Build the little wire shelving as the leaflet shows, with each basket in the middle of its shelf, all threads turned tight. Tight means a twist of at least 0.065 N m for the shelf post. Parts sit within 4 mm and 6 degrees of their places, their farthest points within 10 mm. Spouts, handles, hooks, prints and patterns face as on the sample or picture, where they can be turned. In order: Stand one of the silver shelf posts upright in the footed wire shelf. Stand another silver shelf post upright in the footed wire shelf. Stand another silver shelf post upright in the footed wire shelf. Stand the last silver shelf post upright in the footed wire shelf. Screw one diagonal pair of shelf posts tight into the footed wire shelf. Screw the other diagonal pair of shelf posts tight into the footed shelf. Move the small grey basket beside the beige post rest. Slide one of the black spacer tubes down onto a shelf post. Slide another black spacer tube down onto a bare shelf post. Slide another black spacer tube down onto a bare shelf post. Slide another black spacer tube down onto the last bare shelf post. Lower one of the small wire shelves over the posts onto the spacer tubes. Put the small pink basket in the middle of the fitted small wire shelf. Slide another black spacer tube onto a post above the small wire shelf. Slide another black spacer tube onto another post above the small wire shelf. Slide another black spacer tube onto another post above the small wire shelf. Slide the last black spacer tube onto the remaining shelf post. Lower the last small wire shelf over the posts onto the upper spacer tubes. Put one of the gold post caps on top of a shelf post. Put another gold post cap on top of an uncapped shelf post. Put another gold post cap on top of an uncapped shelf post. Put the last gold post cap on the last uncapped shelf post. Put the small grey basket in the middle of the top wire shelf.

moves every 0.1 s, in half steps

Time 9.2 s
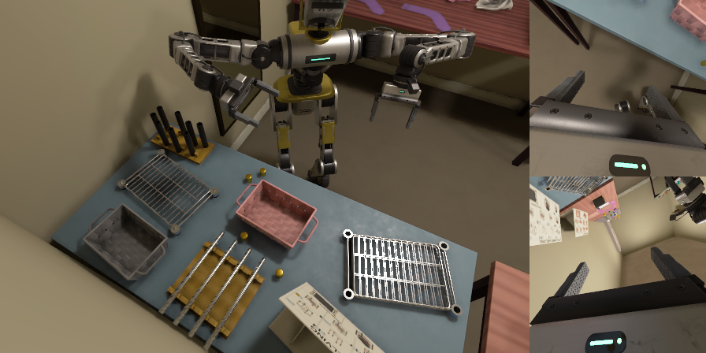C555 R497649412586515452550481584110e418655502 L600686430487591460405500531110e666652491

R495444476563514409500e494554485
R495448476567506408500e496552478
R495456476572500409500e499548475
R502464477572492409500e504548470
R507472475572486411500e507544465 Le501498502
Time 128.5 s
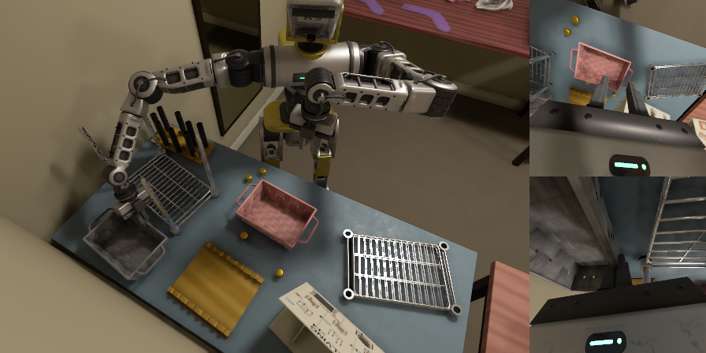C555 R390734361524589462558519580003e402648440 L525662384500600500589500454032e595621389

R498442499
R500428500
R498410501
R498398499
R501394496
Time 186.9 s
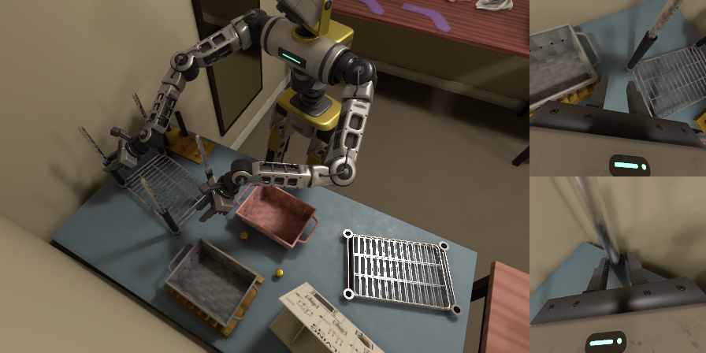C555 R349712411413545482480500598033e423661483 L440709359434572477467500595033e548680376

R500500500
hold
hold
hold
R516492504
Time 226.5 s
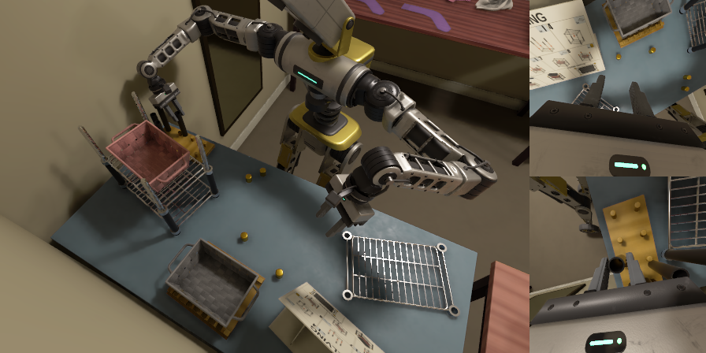C555 R405716474536591477446500416023e438647533 L529667328461591486468501595044e615647348

R500500500500500500500
hold
R500500500500500500496
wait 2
R500482500
R500464500
R500444500500502500500
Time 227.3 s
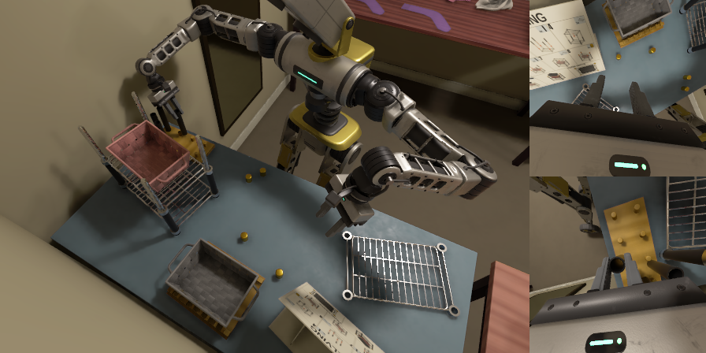C555 R405712474536591477446500416024e438646534 L529667328461591486468501595044e615647348

R498428499503508497500
R493412496509524493500
R487400491516542491500
R482394488522560490500
R479394485524572489500
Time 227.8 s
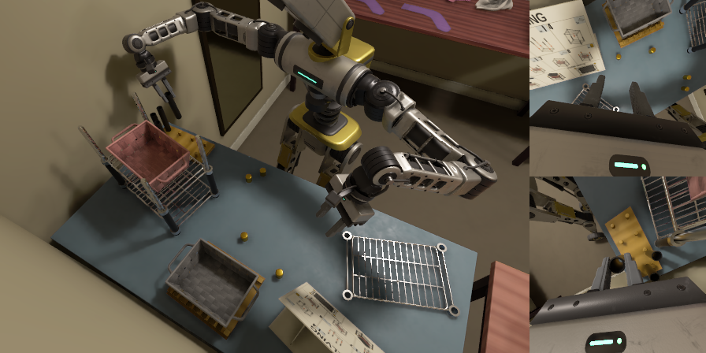C555 R403687473534591477424512437024e438643533 L529667328461591486468501595044e615647348

R480394481521574494500
R479394479518574499500e490472480
R478394475514570504500e492464479
R475396470509562508500 L500500500
R471400463503554512500
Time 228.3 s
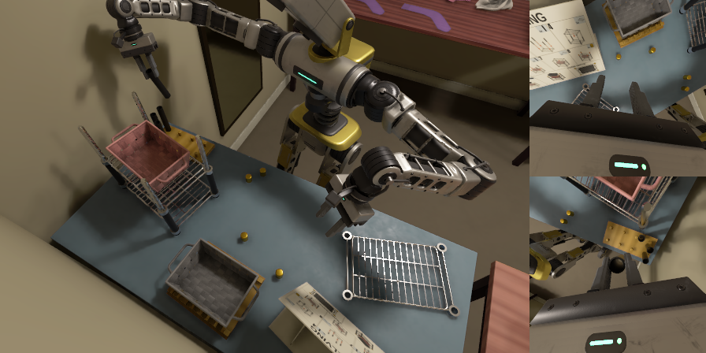C555 R396657466516595473401517500024e435634527 L529667328461591486468501595044e614648348

R467402457498548515500
R463406450493542519500
R462412448487534518500
R463430450486524516500
R467454457488516516500
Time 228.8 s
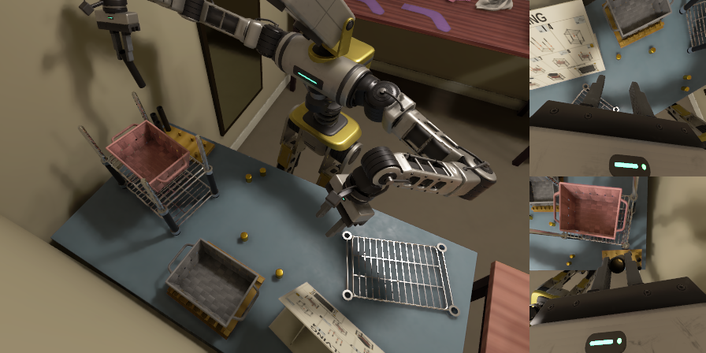C555 R387633453491593464406504535024e432624515 L529667328461591486468501595044e614648348

R479482469491510511500
R488504480495504505500
R493510491
R498504499
R501500502498500501500
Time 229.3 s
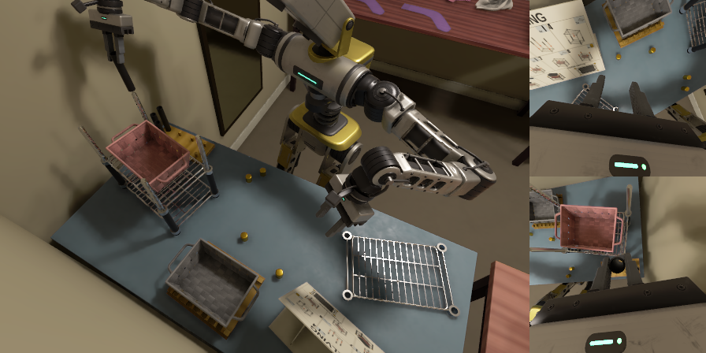C555 R383631448484591461408500539024e432624513 L529667328461591486468501595044e614648348

hold
hold
hold
hold
R500512500502500501500
R500524500e501504512
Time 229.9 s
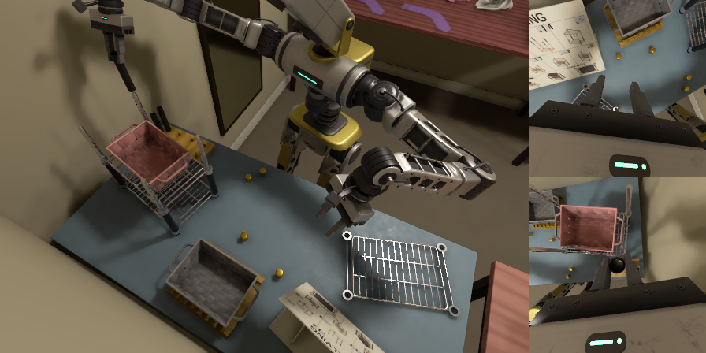C555 R383632448484590460408500539024e432625514 L529667328461591486468501595044e614648348

R498532501
R500536500
R500552500
R500568500
R500584500
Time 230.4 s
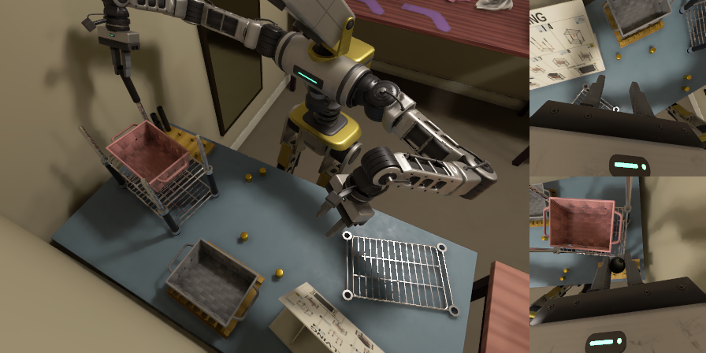C555 R383644448483591461408499539024e432630520 L529667328461591486468501595044e615647348

R501592502
R501594502
R500590500
R500574500
R501554502
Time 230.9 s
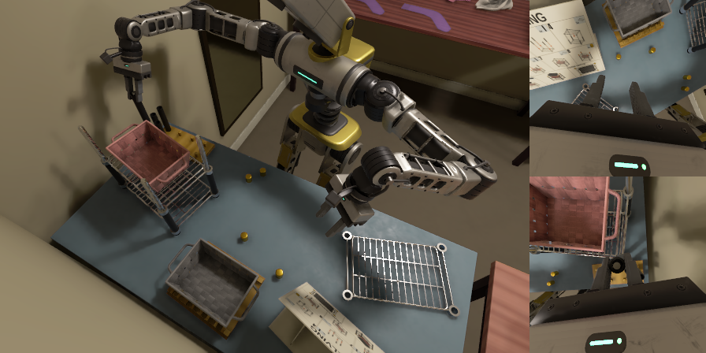C555 R383670448483591461408500539024e434639526 L529667328461591486468501595044e615647348

R502538499
R500528500
R500514500
hold
hold
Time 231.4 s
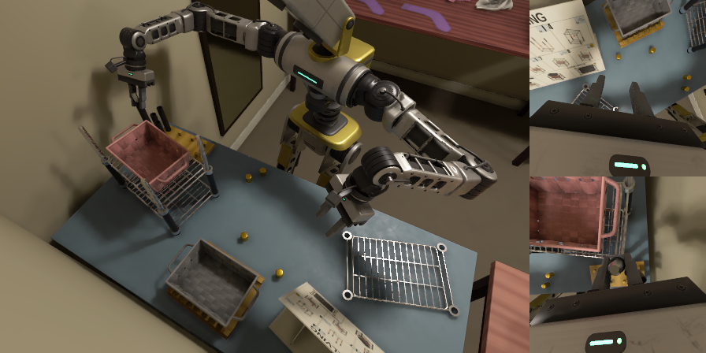C555 R383676448483591461408500539024e434640527 L529667328461591486468501595044e615647348

R500502500500500500510
R500502500500500500509
hold
R500500500
hold
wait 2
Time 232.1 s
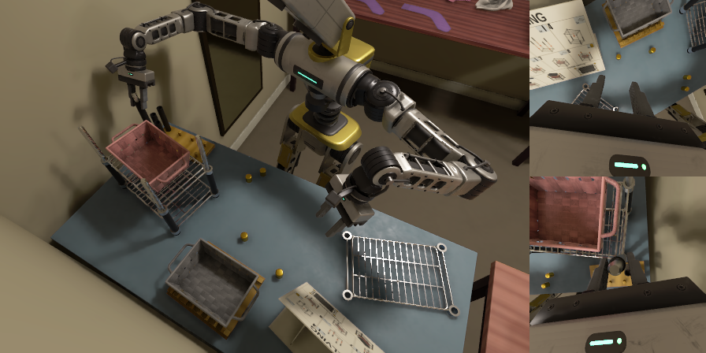C555 R383677449483591461408500539033e435640527 L529667328461591486468501595044e615647348

R502486506
R506470513
R509456518e507486509
R509448524502504499500
R508456529504516499500
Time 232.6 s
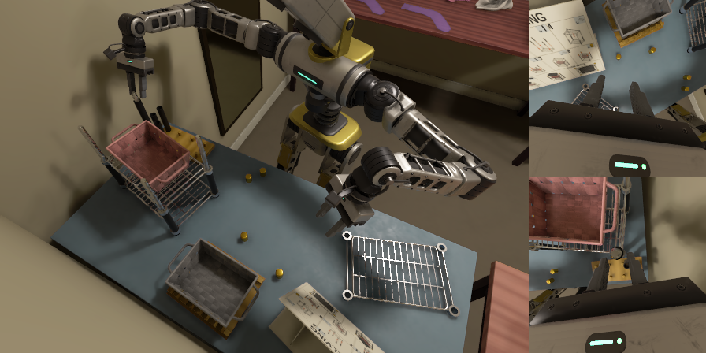C555 R385668453483591462408499540033e436638529 L529667328461591486468501595044e614648348

R505474532506530498500
R502494537508546498500
R500510544508560500500
R499524548509570504500
R498534552510574507500
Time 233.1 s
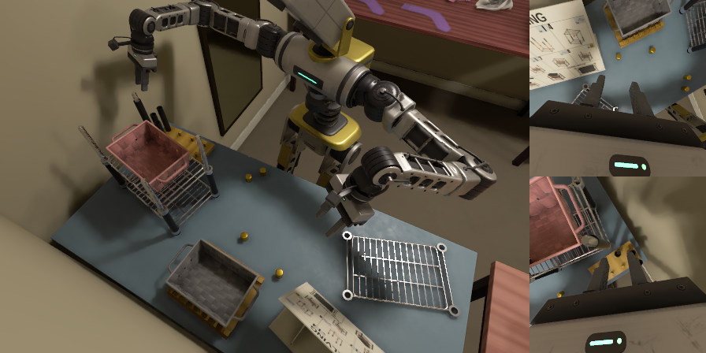C555 R385668465466593483443494582033e438639533 L529667328461591486468501595044e614648348

R496542553508576512500
R496550551504576515500
R495556549502574520500
R494562545499572527500
R492574544497568532500
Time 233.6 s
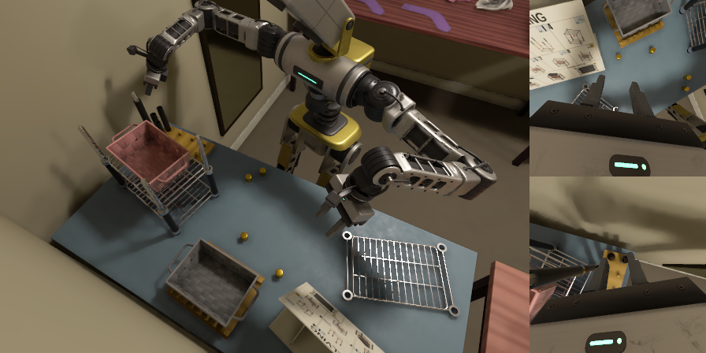C555 R384684479448584516511488599033e440642536 L529667328461591486468501595044e614648348

R491580540496562537500
R492578529495548533500
R494570516493534527500e487508485
R496554507495520518500e487504485
R497534503498508509500e493502490
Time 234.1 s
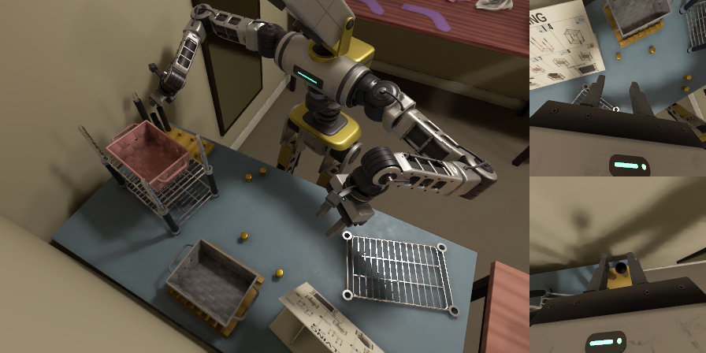C555 R382702485438571533546499589033e438645533 L529667328461591486468501595044e615647348

R498516501
hold
R502500499500500500500
hold
R500500500
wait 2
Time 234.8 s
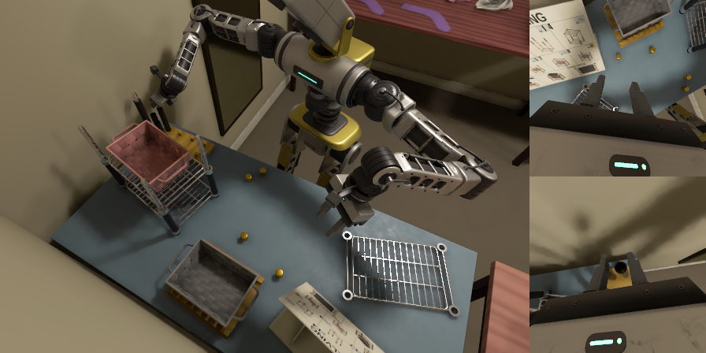C555 R382703485437570533546499589033e438645533 L529667328461591486468501595044e615647348

R500516500
R500532500
R500540500
R500540500
R500534500
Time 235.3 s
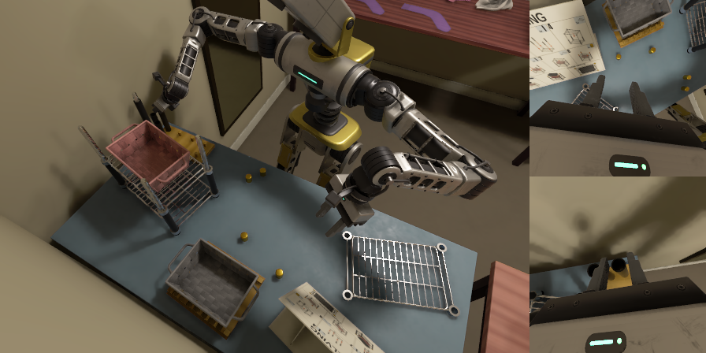C555 R382711485437570533546499589033e436647531 L529667328461591486468501595044e615647348

R500524500
R500512500
R500504500
hold
R500500500500500500487
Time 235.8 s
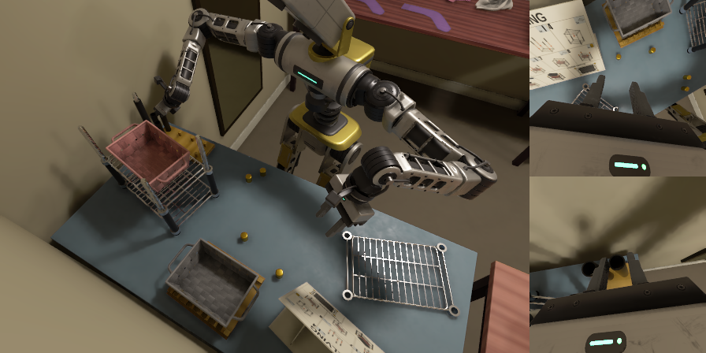C555 R382715485437571533546499589033e436648530 L529667328461591486468501595044e615647348

hold
hold
hold
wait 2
R500482500
R500462500
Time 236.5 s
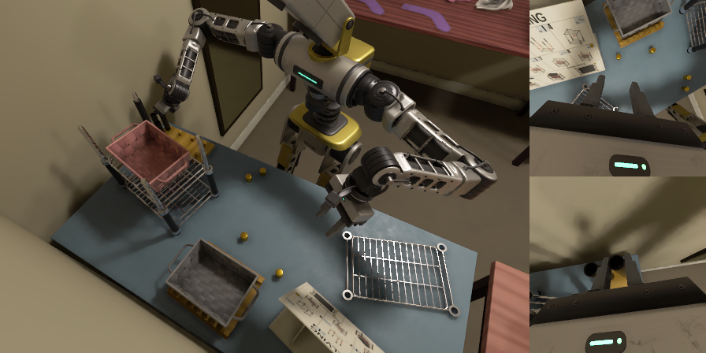C555 R382712485437571533546499589023e436647531 L529667328461591486468501595044e615647348

R503446497499498498500
R512436490498496492500
R530430475496488480500
R548430455494480471500
R555432438490476465500
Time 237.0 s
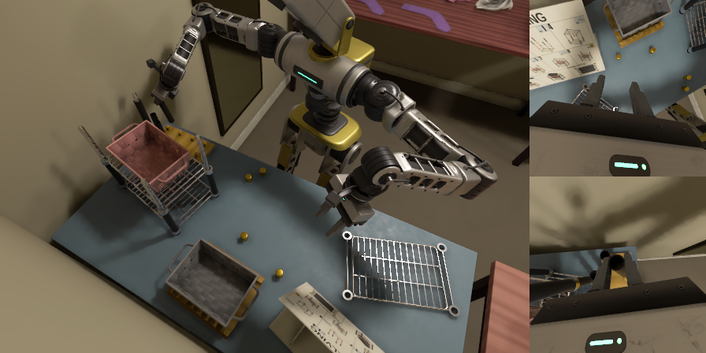C555 R390694477447582523535496593023e439644534 L529667328461591486468501595044e615647348

R554432426488472464500
R550432419486470466500e484472471 Le499500498
R546434414485470471500
R539432410483472478500
R532434410482472482500
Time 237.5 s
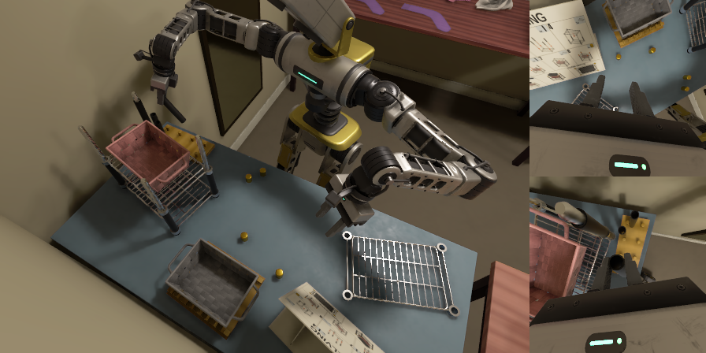C555 R403675454468595499508503600023e434638526 L529667328461591486468501595044e615647348

R526434407484472486500
R521434407483474490500
R516434404484476496500
R512436403485476500500e488464435
R507438402487476504500
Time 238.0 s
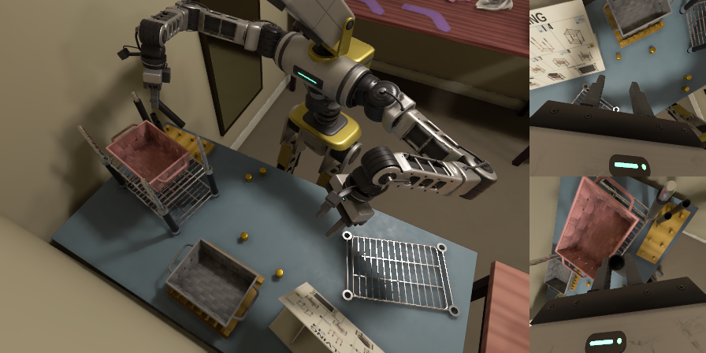C555 R408657428477595479484518597023e429630509 L529667328461591486468501595044e615647348

R506438403486478508500
R504438403489478512500
R501440402490478515500
R498444399490478517500
R498446399493478521500
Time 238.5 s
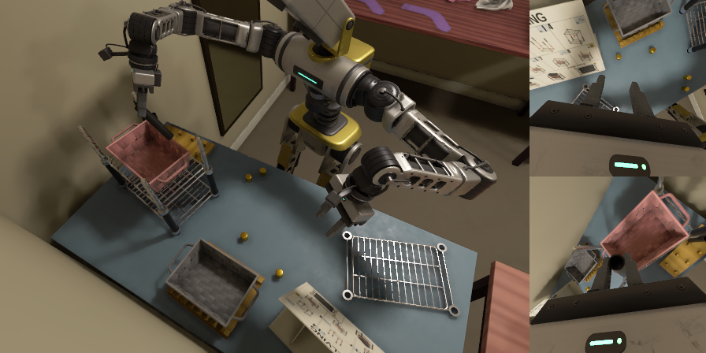C555 R408641400471589464461523589023e429622488 L529667328461591486468501595044e614647348

R498446397494478524500e523466419
R499450396495478526500e529468419
R499456394496478530500e533474418
R501462394497478534500
R503474401500480535500
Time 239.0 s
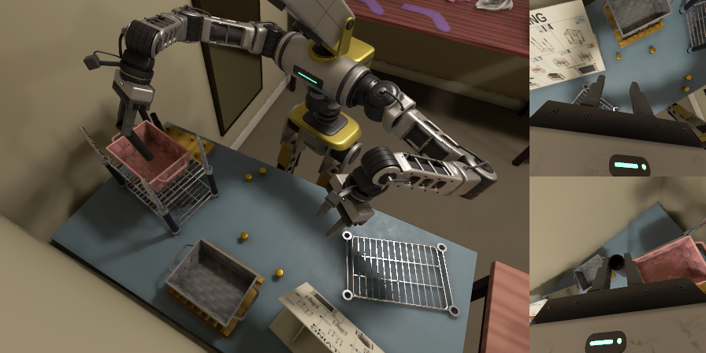C555 R409629371457578454438511578023e438614465 L529667328461591486468501595044e615647348

R506490413501482533500
R504508441501488525500
R501520468500494515500
R501514489
hold
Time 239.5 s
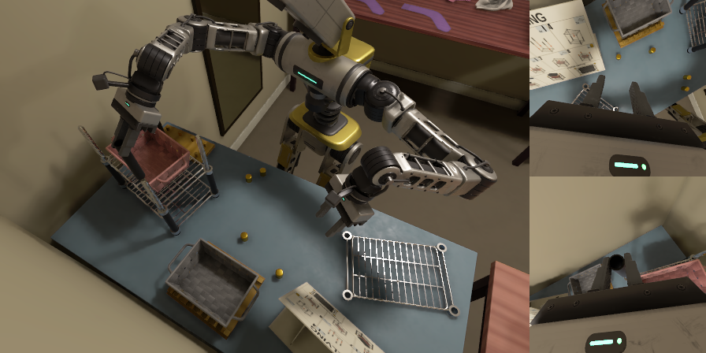C555 R410631360449571451431500572023e443615455 L529667328461591486468501595044e615647348

hold
hold
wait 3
R499512498
R501522498502500499500
R501526498
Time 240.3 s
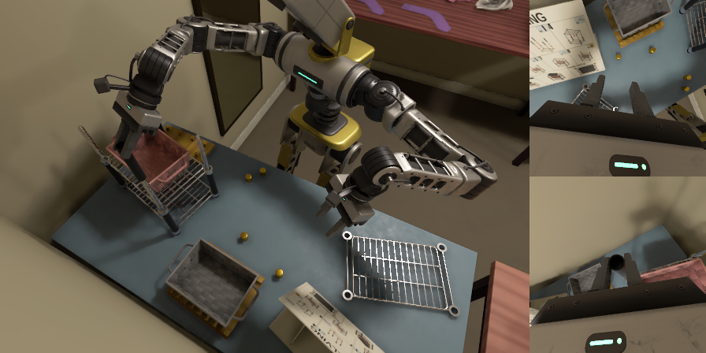C555 R410633359449571452431500573023e442616455 L529667328461591486468501595044e615647348

R500528500
R501538502
R500550500e487518514
R500564500e486520510
R500578500e484530509
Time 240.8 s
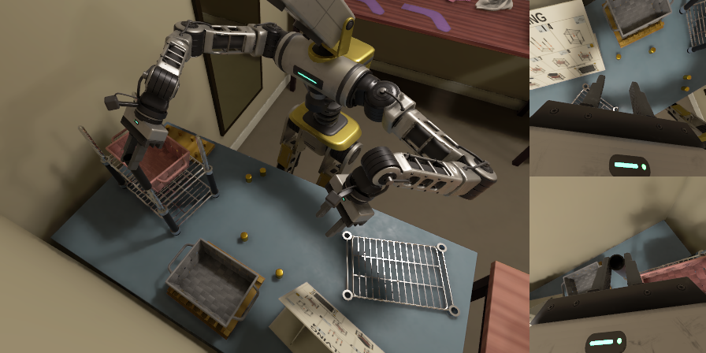C555 R410645359449571452431500573023e439621457 L529667328461591486468501595044e615647348

R500586500e484536509
R500586500e486538508
R502580501e489534505
R501572502
R500556500
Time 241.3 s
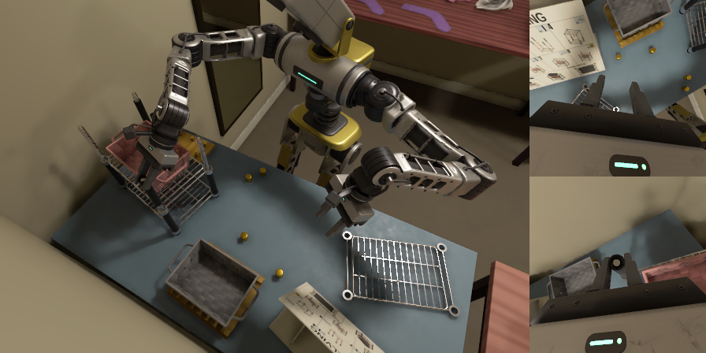C555 R410668359449571452431500573023e435631458 L529667328461591486468501595044e614648348

R500540500
R501530502
R501524502
hold
R500504500
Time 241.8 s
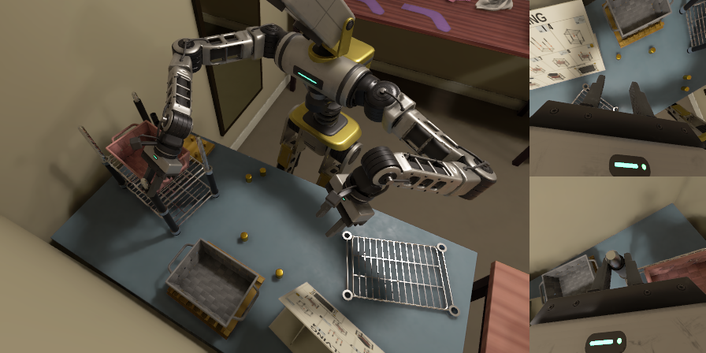C555 R410676359449571451431500573023e434635459 L529667328461591486468501595044e614648348

hold
hold
R500500500
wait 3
R500500500500500500510
hold
hold
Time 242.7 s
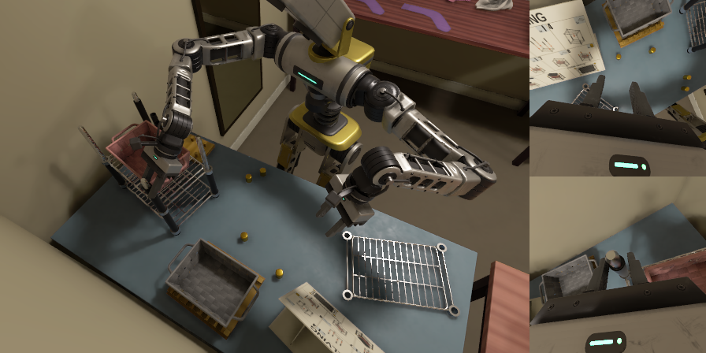C555 R410676359449571452431500573033e435635458 L529667328461591486468501595044e614648348

hold
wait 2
R509490508
R519478517
R526464526
R526454534499500498500
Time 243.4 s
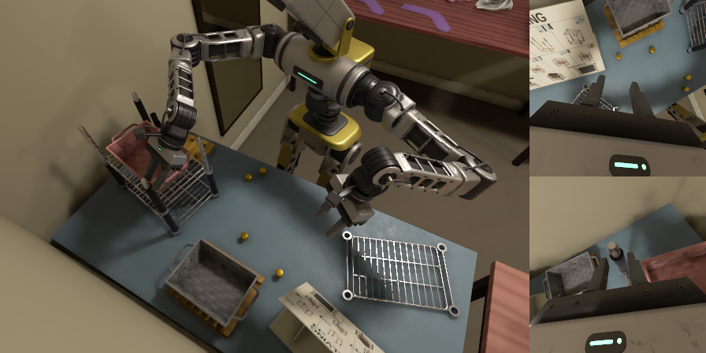C555 R415670364449571451431500572033e433632461 L529667328461591486468501595044e614648348

R515440546496506493500
R500434558490510486500
R488430568486514481500e484474569
R482428576485518477500e488474574
R477430579485518475500
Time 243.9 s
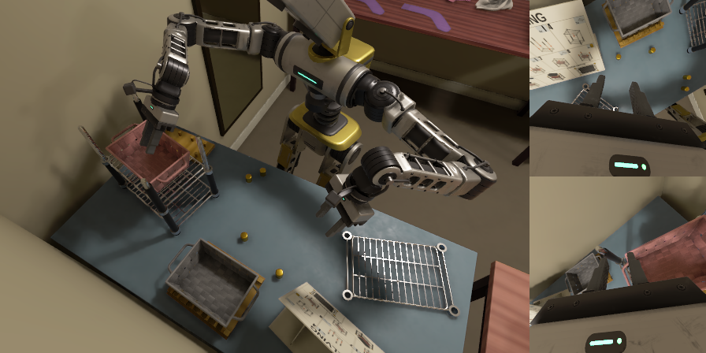C555 R413651382454573449442519579033e430625478 L529667328461591486468501595044e614647348

R474436582485520475500
R473442587484520473500
R473448589485520471500
R472454591487520470500
R471460594487520470500e508500573
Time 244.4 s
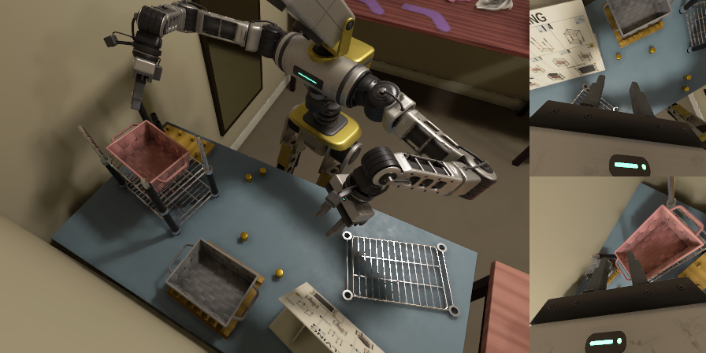C555 R405636407465577446466543584033e428625499 L529667328461591486468501595044e614648348

R470470600487520468500
R471482602488520466500
R471496602492520465500
R471508602496520466500
R473524601501518466500
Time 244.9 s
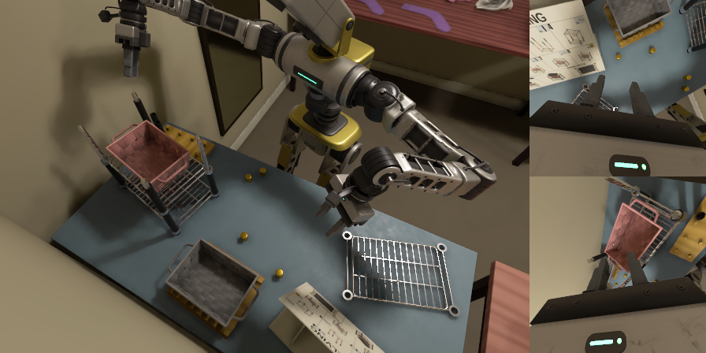C555 R397634435480581445499556583033e432630518 L529667328461591486468501595044e614648348

R472540599505516467500
R474556593508514469500
R476568584513512471500
R475580574518512476500
R477588565524510481500
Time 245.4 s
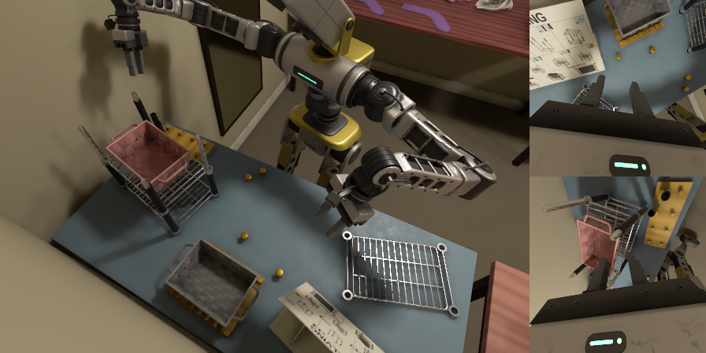C555 R390652459497590457524543587033e435636528 L529667328461591486468501595044e614648348

R477596559527510484500e505512511
R477600550528510488500e501508504
R477604542529508492500
R478606533530508496500
R479606527529508498500
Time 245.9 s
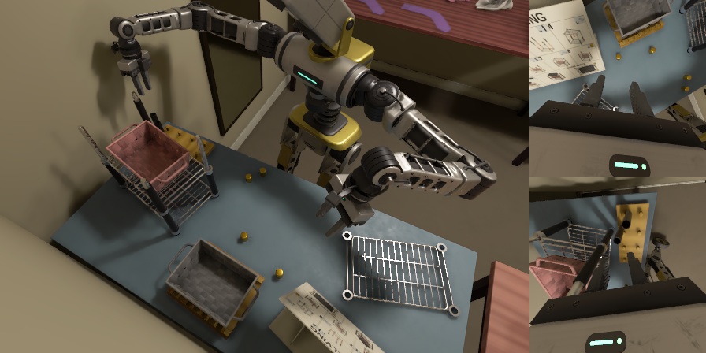C555 R384678470502598480533518593033e435640528 L529667328461591486468501595044e615647348

R479604523527508501500
R482596516524506504500
R486584508518504503500
R491564505511502503500
R496540501
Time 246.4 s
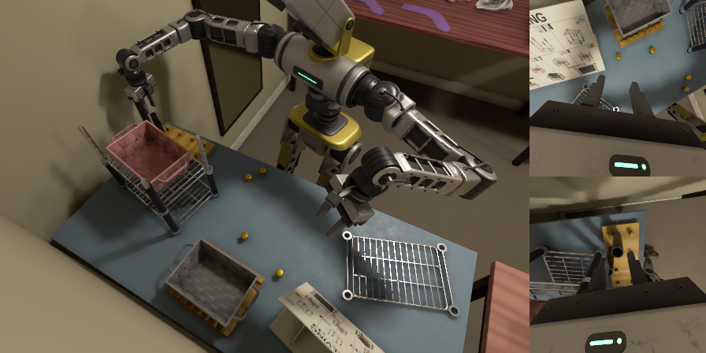C555 R379703474500600500538500593033e432645523 L529667328461591486468501595044e614647348

R498518501
hold
R500500500
hold
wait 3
R499516498502502499500
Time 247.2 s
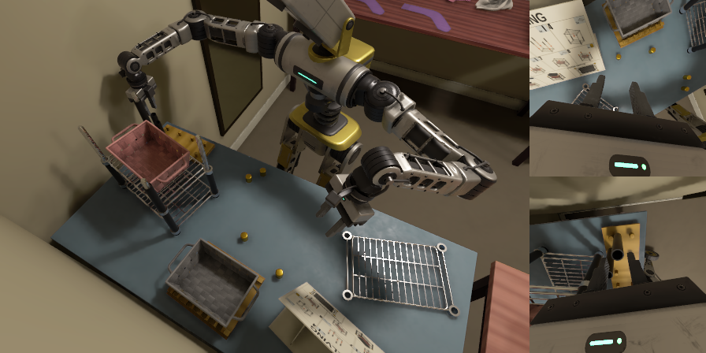C555 R379705474500600500538500593033e432645523 L529667328461591486468501595044e614647348

R499532498e496500495
R500540500500500500500
R500538500
R500534500
R500524500
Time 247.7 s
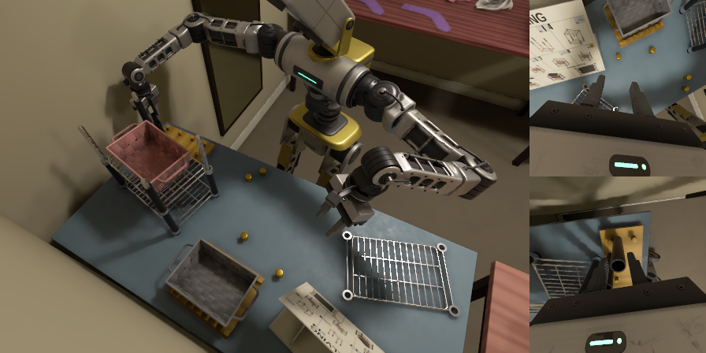C555 R379715474500600500538500592033e432647522 L529667328461591486468501595044e614647348

R500512500
hold
R500500500
R500500500500500500486
hold
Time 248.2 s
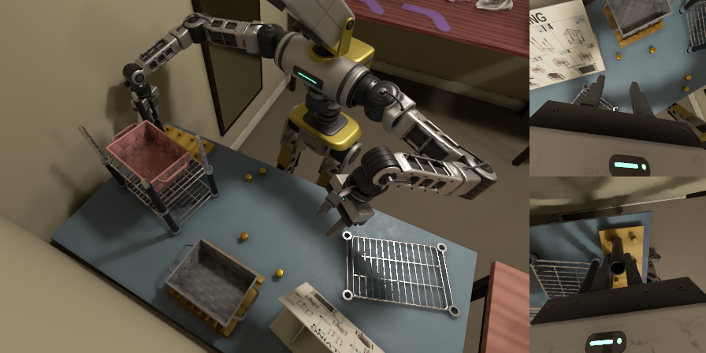C555 R379716474500600500538500592023e432647522 L529667328461591486468501595044e614647348

hold
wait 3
R500484500
R500466500
R502448501
R505434505499498498500
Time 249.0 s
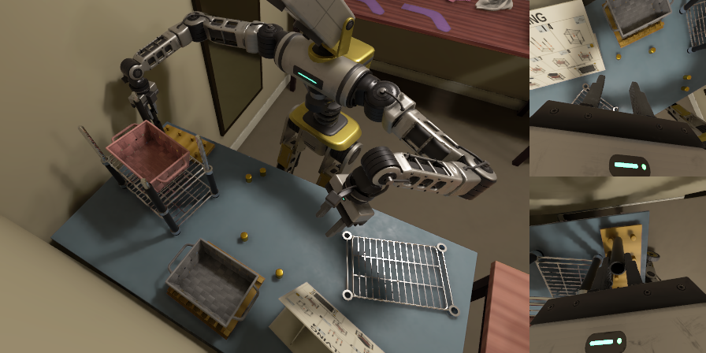C555 R380709474500600500538500592024e432646523 L529667328461591486468501595044e614647348

R515422510495496495500
R529414515491494492500
R542408517488492489500
R552408514487490485500
R559410508485488484500
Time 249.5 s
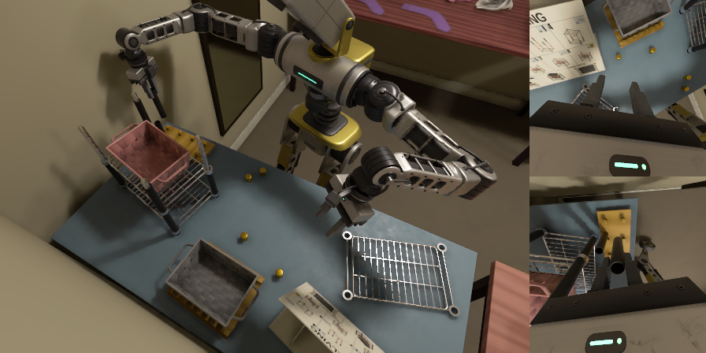C555 R387688477507600493534504594024e436642531 L529667328461591486468501595044e614647348

R561412501482488482500
R566414490482488482500
R569418478482486482500
R569422464483486484500
R569428449485488485500e494482487
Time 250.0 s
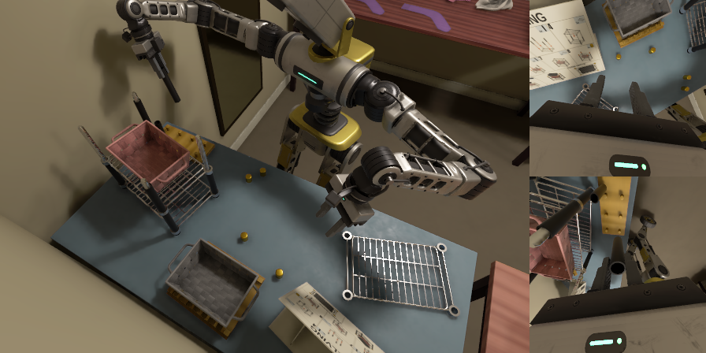C555 R407662474525594478522516596024e438640534 L529667328461591486468501595044e614647348

R565438438488490487500e491480482
R561444429489492491500
R554452420492494494500
R551458415495494495500
R545464410498496499500
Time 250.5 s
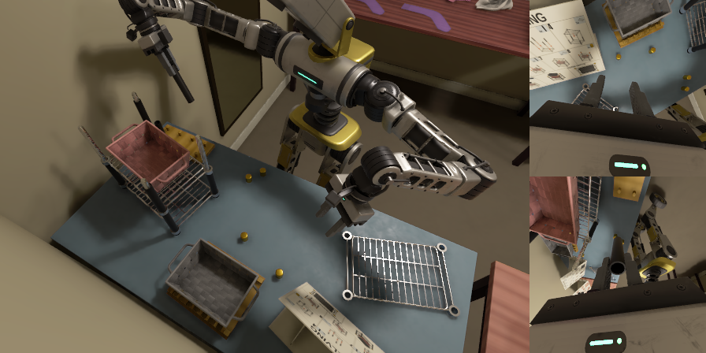C555 R423647454534590473516523596024e434634524 L529667328461591486468501595044e614647348

R541468409e481468439
R538468408501500504500
R536470407504502507500
R531472406507504510500
R529470406510504512500
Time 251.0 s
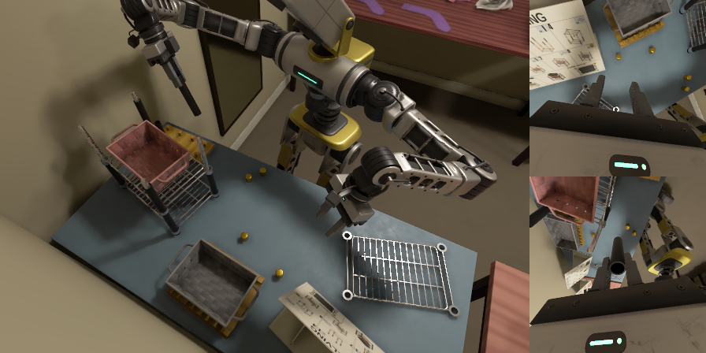C555 R434639428530592476516520597024e429624503 L529667328461591486468501595044e614647348

R528470409513506515500e511448401
R526468409516508518500e525442397
R526466416519510522500e542432399
R527468426521512523500e556430403
R522478446521512521500e557442423
